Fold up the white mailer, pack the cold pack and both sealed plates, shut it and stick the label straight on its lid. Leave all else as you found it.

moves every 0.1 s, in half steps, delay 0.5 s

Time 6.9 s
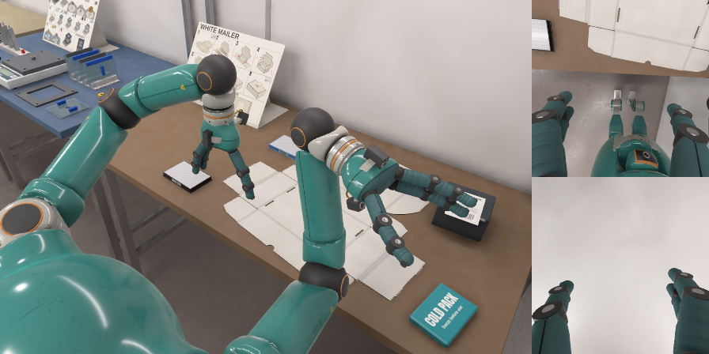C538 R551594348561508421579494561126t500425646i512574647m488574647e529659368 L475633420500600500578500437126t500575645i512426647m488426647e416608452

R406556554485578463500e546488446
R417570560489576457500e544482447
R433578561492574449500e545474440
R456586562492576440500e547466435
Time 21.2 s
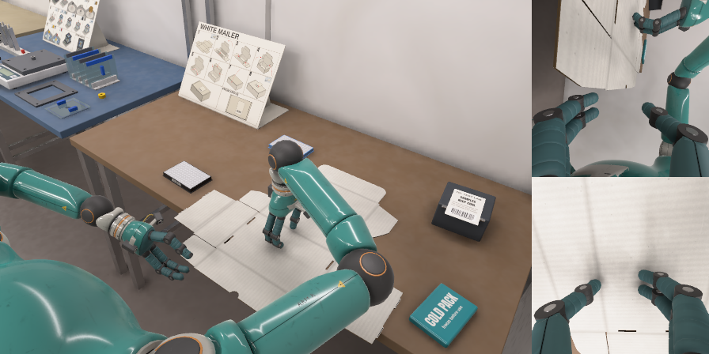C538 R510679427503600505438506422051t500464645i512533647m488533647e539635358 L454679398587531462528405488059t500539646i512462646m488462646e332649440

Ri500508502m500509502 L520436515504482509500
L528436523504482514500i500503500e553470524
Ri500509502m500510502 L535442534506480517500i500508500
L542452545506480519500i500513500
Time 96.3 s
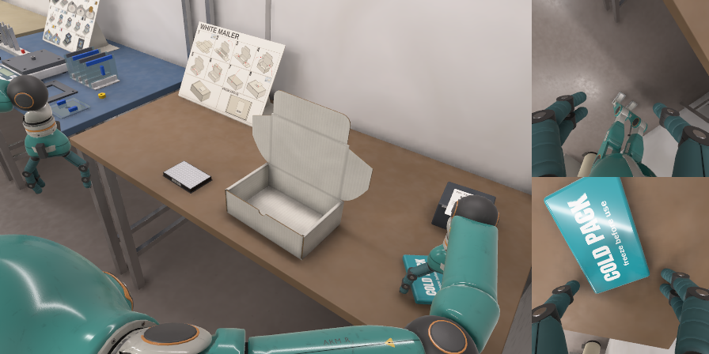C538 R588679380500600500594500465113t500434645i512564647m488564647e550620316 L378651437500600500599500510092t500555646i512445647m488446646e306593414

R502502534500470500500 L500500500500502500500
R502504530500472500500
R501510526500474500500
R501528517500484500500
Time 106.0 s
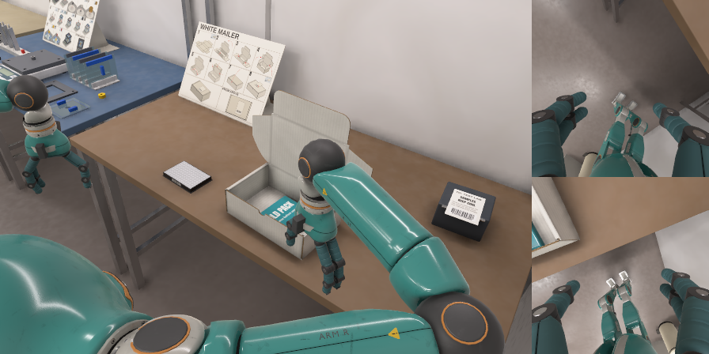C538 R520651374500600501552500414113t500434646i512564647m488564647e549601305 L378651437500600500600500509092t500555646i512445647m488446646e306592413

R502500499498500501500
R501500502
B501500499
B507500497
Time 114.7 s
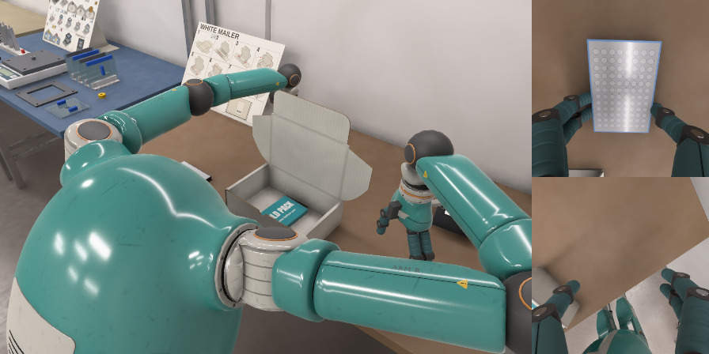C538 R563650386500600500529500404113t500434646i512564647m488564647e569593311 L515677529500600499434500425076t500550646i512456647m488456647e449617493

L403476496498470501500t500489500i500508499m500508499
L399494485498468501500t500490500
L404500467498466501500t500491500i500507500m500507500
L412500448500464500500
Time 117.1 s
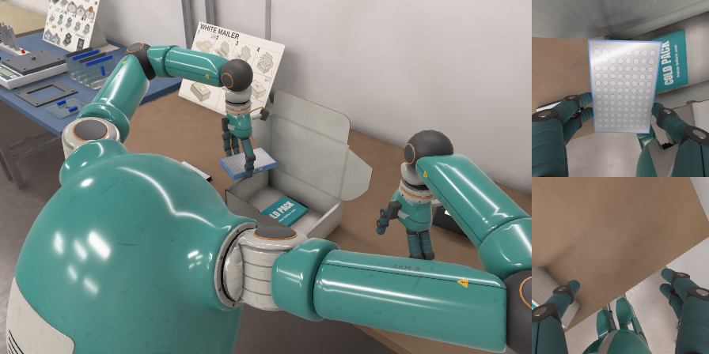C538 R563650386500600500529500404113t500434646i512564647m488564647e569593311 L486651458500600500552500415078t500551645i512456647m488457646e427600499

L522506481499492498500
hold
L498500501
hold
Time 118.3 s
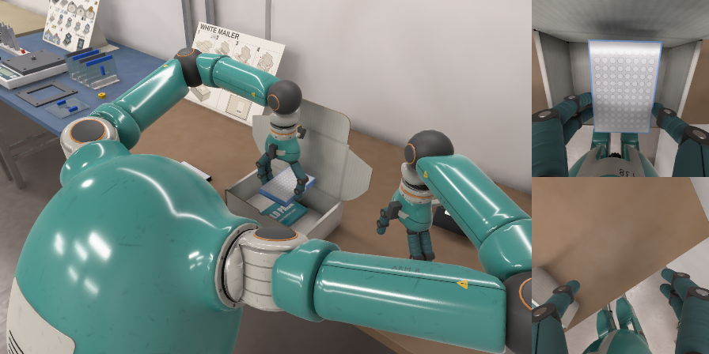C538 R563650386500600500529500404113t500434646i512564647m488564647e569593311 L507658441500600500575500434078t500551645i512456647m488457646e450603491

Lt500501500i500499500m500499500
Lt500502500i500498500m500498500
Lt500503500i500496500m500496500
Lt500504500i500495500m500495500
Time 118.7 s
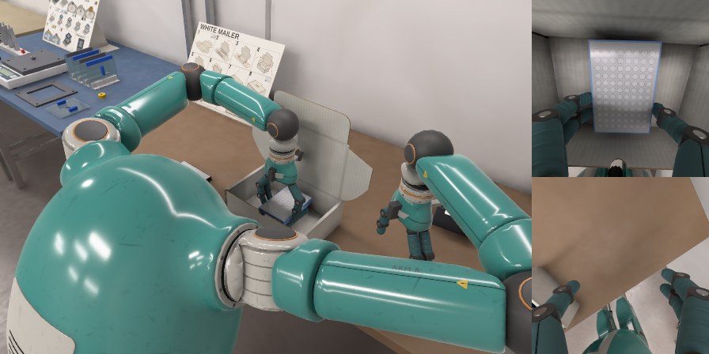C538 R563650386500600500529500404113t500434646i512564647m488564647e569593311 L507674442500600499575500434078t500551645i512456647m488457646e450611492

Lt500509500i500488500m500487500
Lt500506500m500489500
Lt500503500
hold
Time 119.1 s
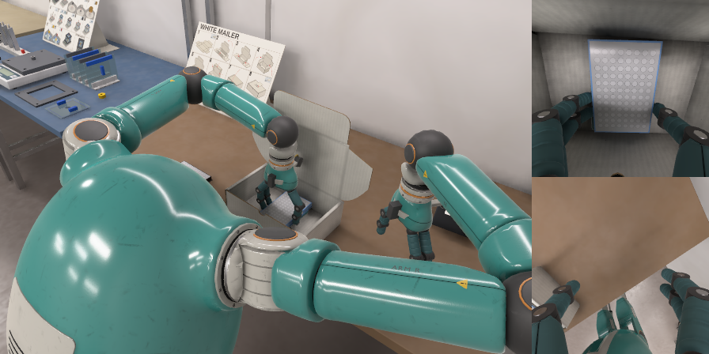C538 R563650386500600500529500404113t500434646i512564647m488564647e569593311 L507675441500600500575499434082t500553645i512454647m488454646e450612492

Lt500499500
hold
L500494500
L500458500
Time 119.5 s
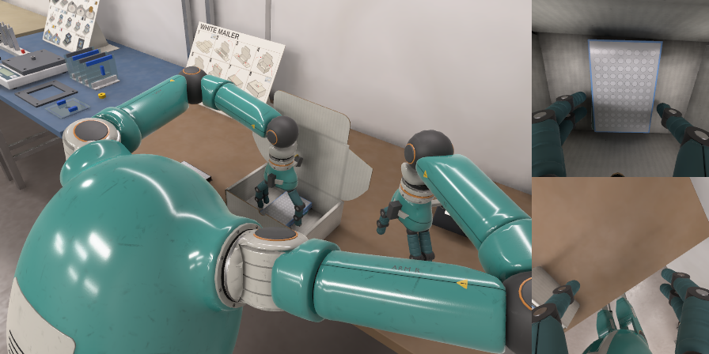C538 R563650386500600500529500404113t500434646i512564647m488564647e569593311 L507675441500600500575499434100t500560645i512442647m488442647e450612492

L499418498e495448498
L498400495e497436493
L495406494
L496442495
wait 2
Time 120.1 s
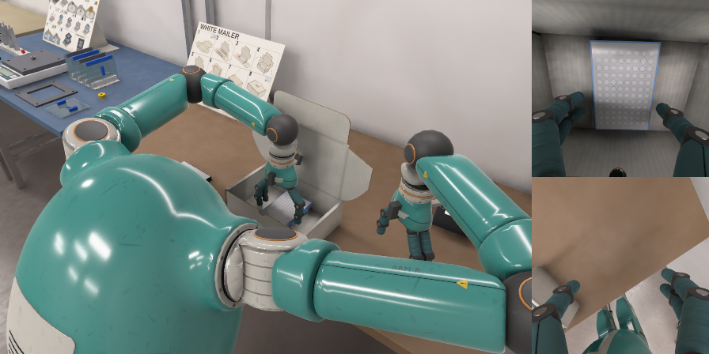C538 R563650386500600500529500404113t500434646i512564647m488564647e569593311 L507669441501600500575499434100t500559645i512442647m488442647e450606491

hold
L483490512500490500500t500506500i500494500m500494500
L465480525500482500500
L458484528500474500500
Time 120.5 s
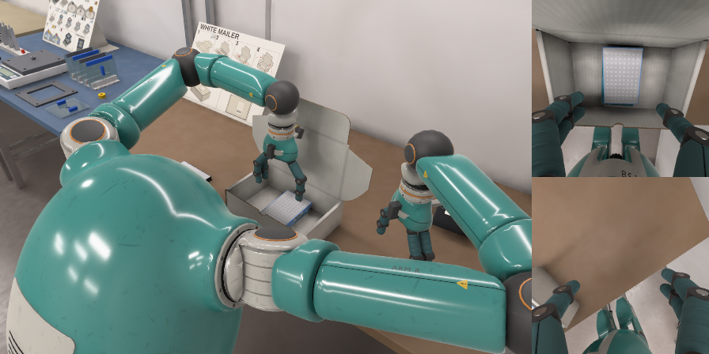C538 R563650386500600500529500404113t500434646i512564647m488564647e569593311 L506654440501600500575499434100t500559645i512442647m488442647e449599490

L460494527500466500500
L458500528500464500500
L453500532500464500500
L451500533500464500500
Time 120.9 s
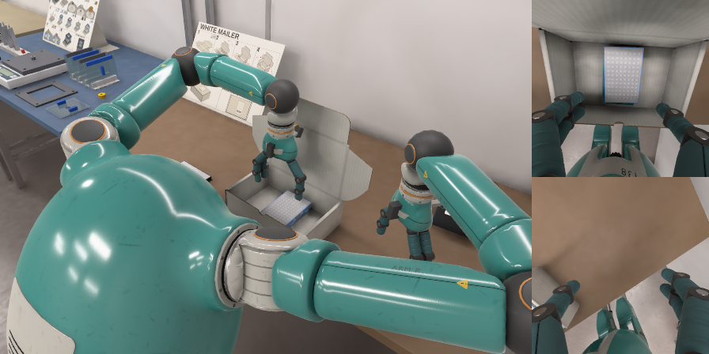C538 R563650386500600500529500404113t500434646i512564647m488564647e569593311 L504652442500600500578499437105t500562645i512439647m488439647e445597492

L450500534501464502500
L450500534501464502500
L450500534500464500500
L450500534498464501500e431490507
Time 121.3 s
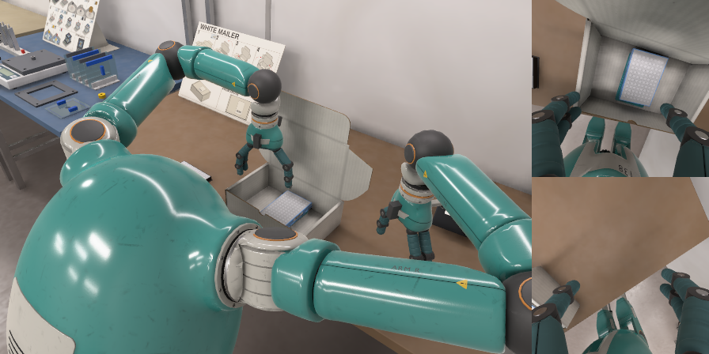C538 R563650386500600500529500404113t500434646i512564647m488564647e569593311 L495651448501600500591499458111t500565645i512437647m488437647e434596497

L450500534498462501500
L450500534500462500500
L450500534501464502500
L450500534501464502500
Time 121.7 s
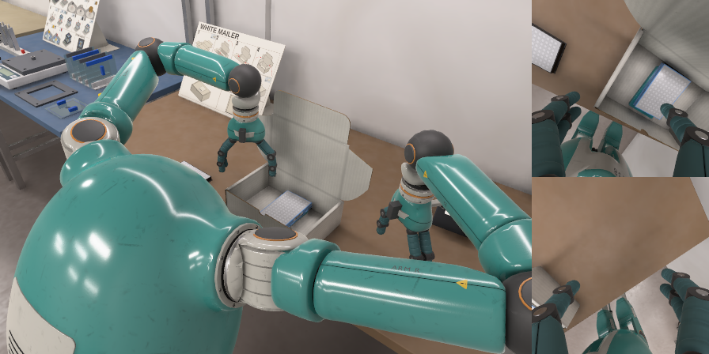C538 R563650386500600500529500404113t500434646i512564647m488564647e569593311 L484651456501600501599499484111t500565645i512437647m488437647e420596500

L450500534500464500500
L448500535500464500500
L450500534500464500500
L450500534500464500500
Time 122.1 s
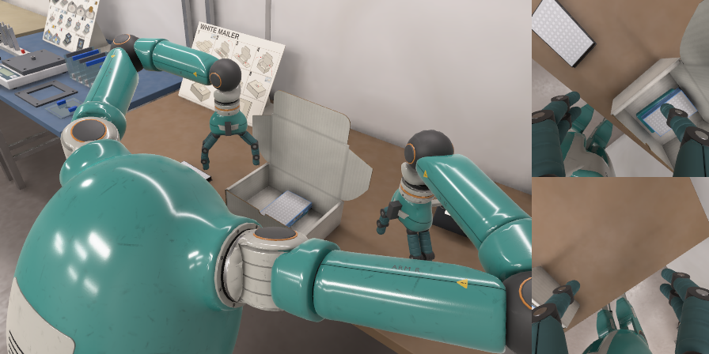C538 R563650386500600500529500404113t500434646i512564647m488564647e569593311 L473651463501600500599499512111t500565645i512437647m488437647e405594500

L451500531500464500500
L454502530500464500500
L458506528501466502500
L460516527501468502500
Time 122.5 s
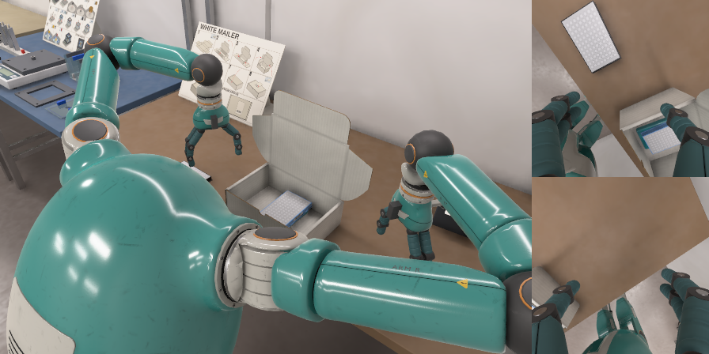C538 R563650386500600500529500404113t500434646i512564647m488564647e569593311 L461651471501600500592499539111t500565645i512437647m488437647e389594497

L463528526500472500500
L473558519500484500500
L485578511
L494556505
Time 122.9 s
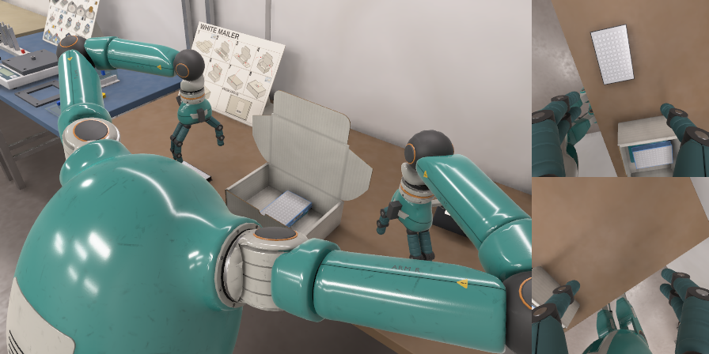C538 R563650386500600500529500404113t500434646i512564647m488564647e569593311 L451651477501600500578499562111t500565645i512437647m488437647e376594492

L498520501
hold
hold
L502534504
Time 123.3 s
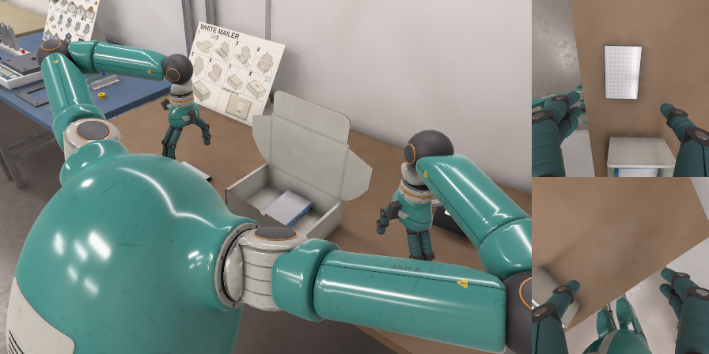C538 R563650386500600500529500404113t500434646i512564647m488564647e569593311 L444661482500600500567500574111t500565645i512436647m488437647e369596490

L501568506500498500500e513514509
L500574504
L501554502
L500530500
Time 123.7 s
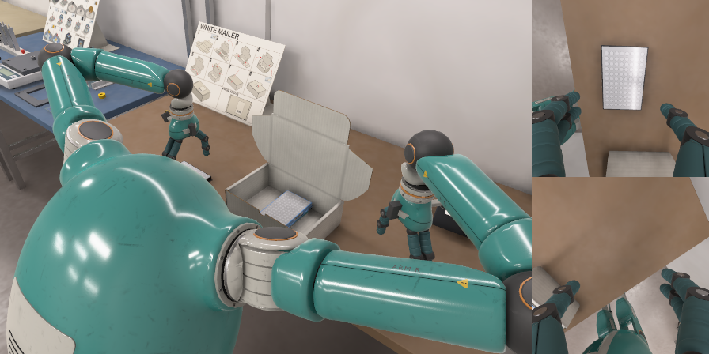C538 R563650386500600500529500404113t500434646i512564647m488564647e569593311 L444665482500600500567500574111t500565645i512436647m488437647e369597490

L500510500
hold
hold
Lt500490500i500508500m500508500
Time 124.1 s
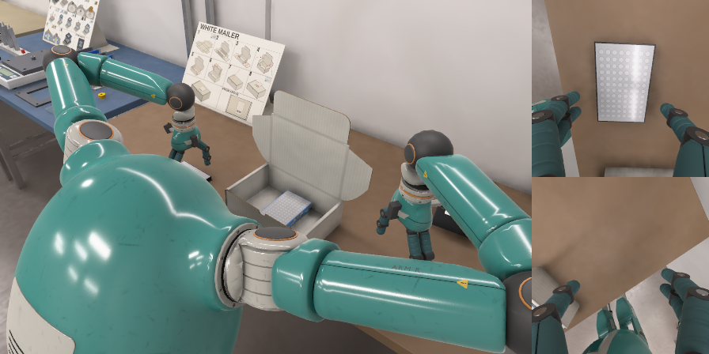C538 R563650386500600500529500404113t500434646i512564647m488564647e569593311 L444678483500600500567500575111t500565645i512436647m488437647e372601492

Lt500486500i500511500m500512500
Li500511500m500512500
Li500511500m500512500
Lt500497500i500510500m500505500
Lt500497500i500504500m500505500
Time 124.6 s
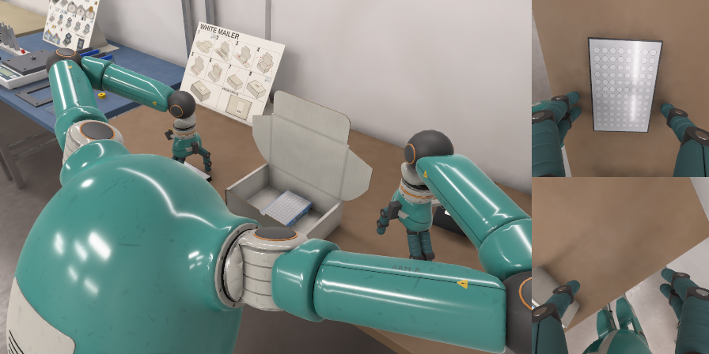C538 R563650386500600500529500404113t500434646i512564647m488564647e569593311 L444680483500600500567500575108t500563645i512438647m488438647e372601492

Lt500494500i500504500m500504500
Lt500500501i500503500m500504500
Lt500492501i500511500m500510500
Lt500483500i500517499m500517499
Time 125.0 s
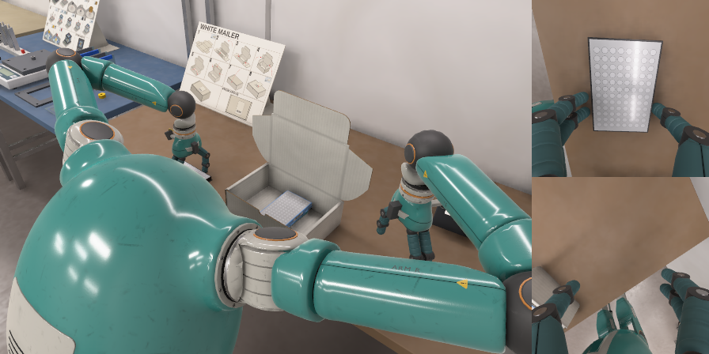C538 R563650386500600500529500404113t500434646i512564647m488564647e569593311 L444680483500600500567499575082t500552645i512452647m488452647e372601492

Lt500480499i500517499m500516499
Lt500477498i500519498m500518498
L500478500t500480498i500516498m500516498
L500434500t500482498i500515498m500514498
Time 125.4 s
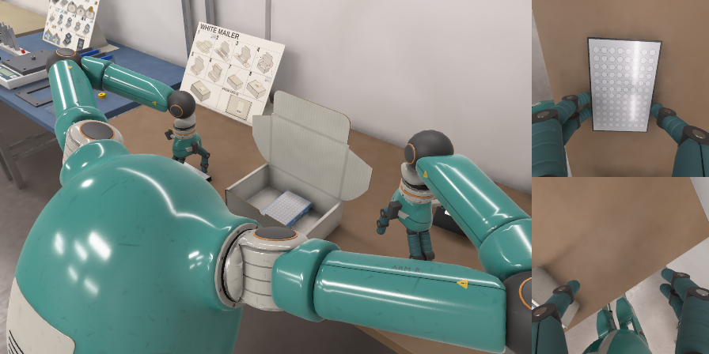C538 R563650386500600500529500404113t500434646i512564647m488564647e569593311 L444680483500600500567499575079t500551646i512455647m488455647e372601492

L503402497t500485499i500513499m500513499
L506396493t500486499i500512499m500511499
L513410490498506501500t500488500i500510499m500509500
L526432484498514501500t500489500i500509499m500508500
L536454477500524500500t500490500i500508499
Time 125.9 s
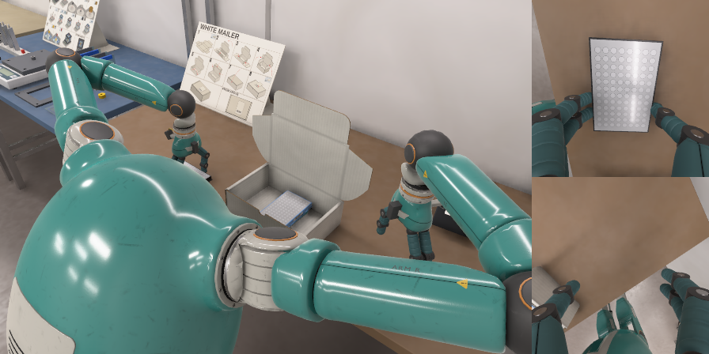C538 R563650386500600500529500404113t500434646i512564647m488564647e569593311 L444677483500600500567500575076t500550646i512456647m488457647e371599491

L539474474501532502500
L541486470501536502500t500491500e556496523
L547494468500536500500e560494521
L550498466500536500500
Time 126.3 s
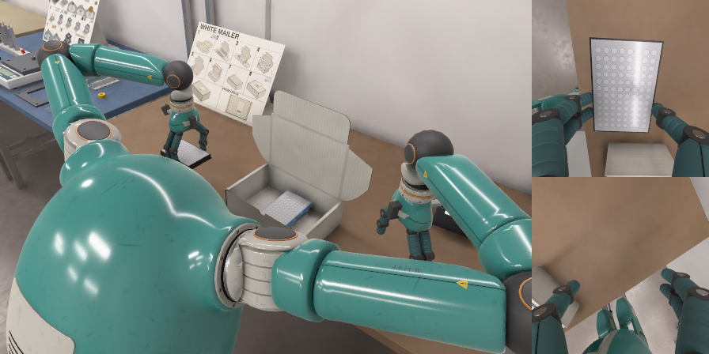C538 R563650386500600500529500404113t500434646i512564647m488564647e569593311 L446656481500600500569500572077t500551645i512457647m488457647e372594491

L552500465500538500500m500507499
L550500466499538498500
L550500464499536498500i500507499
L550500464500536500500i500507500m500507500
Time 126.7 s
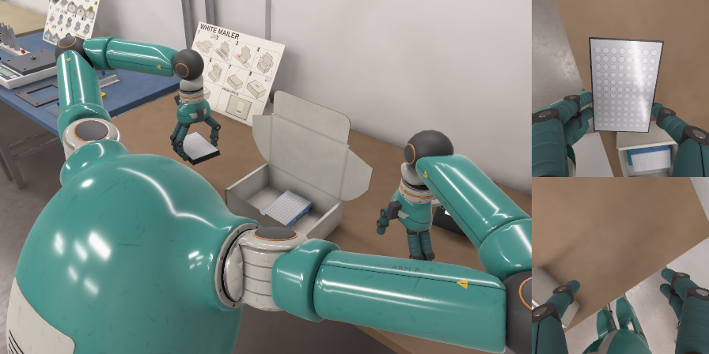C538 R563650386500600500529500404113t500434646i512564647m488564647e569593311 L455651475500600501584500554077t500551645i512456647m488456647e384593496

L551500463500536500500
L550500464500536500500e570496499
L550500464500536500500
L550500466499536498500
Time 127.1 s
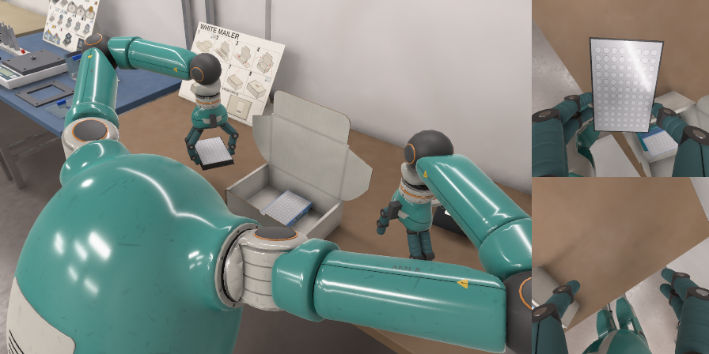C538 R563650386500600500529500404113t500434646i512564647m488564647e569593311 L466651468500600500596500529077t500551645i512456647m488456646e399594499

L550502464499538498500t500489500i500508499
L550498464500536500500
L551498463500536500500
L552500465500536500500
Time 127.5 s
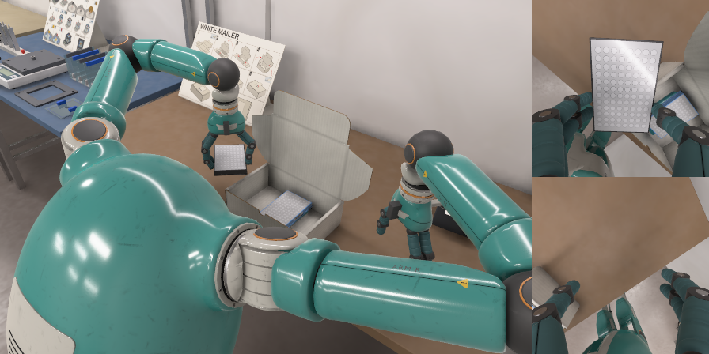C538 R563650386500600500529500404113t500434646i512564647m488564647e569593311 L477651460500600500600500501077t500551645i512456647m488456647e415594500

L550500466501536497500t500490500m500508500
L545500469501536497500
L541500470500538500500
L540504471500534500500
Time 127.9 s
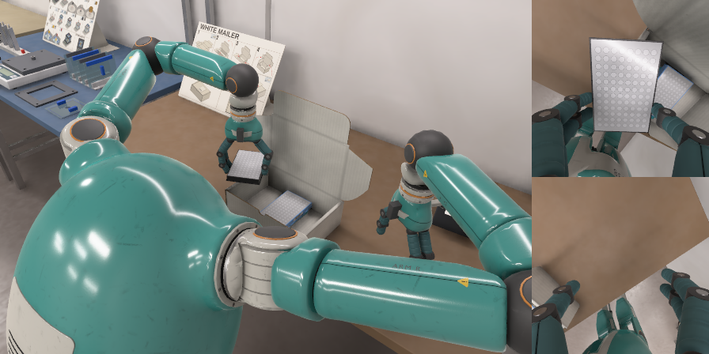C538 R563650386500600500529500404113t500434646i512564647m488564647e569593311 L488651452500600500597500474077t500551645i512456647m488456647e430596498

L541510470500526500500
L533512476500518500500
hold
L504500498
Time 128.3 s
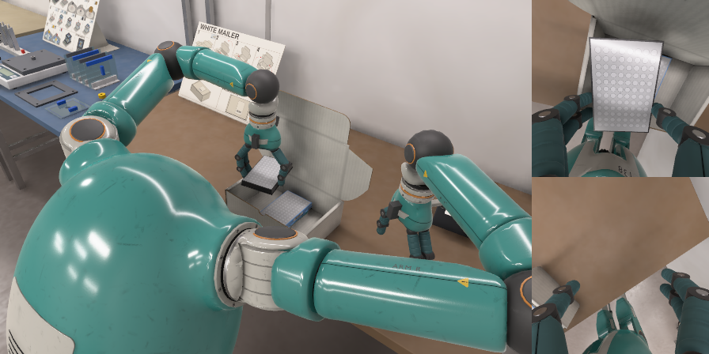C538 R563650386500600500529500404113t500434646i512564647m488564647e569593311 L498651445500600500586500448077t500551645i512456647m488456647e442597494

hold
L500500500
L500518500t500491500m500507500e499502503
L501548502
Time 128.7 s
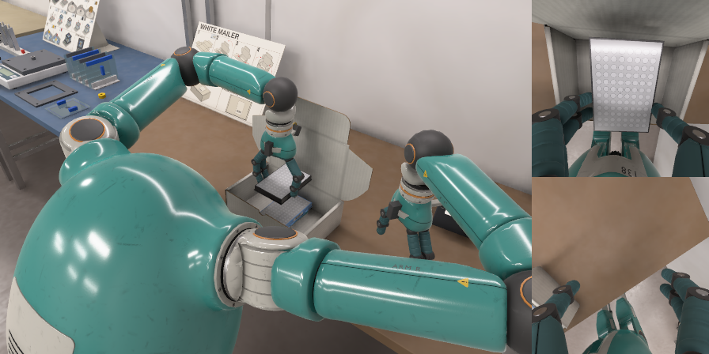C538 R563650386500600500529500404113t500434646i512564647m488564647e569593311 L506653440500600500575500434077t500551645i512456647m488456647e450599490

L500568504
L501568502
L500560500
L500546500
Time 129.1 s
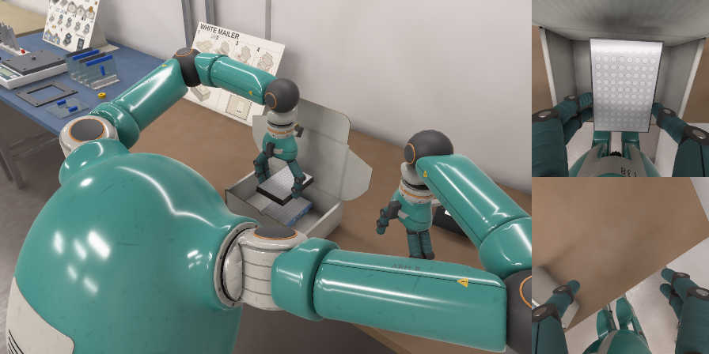C538 R563650386500600500529500404113t500434646i512564647m488564647e569593311 L506653440500600500575500434077t500551645i512456647m488456647e450599490

L500526500t500495500i500504500m500504500
L500510500t500501500i500501500m500500501
Lt500502500i500498500m500498500
Lt500503500i500497500m500497500
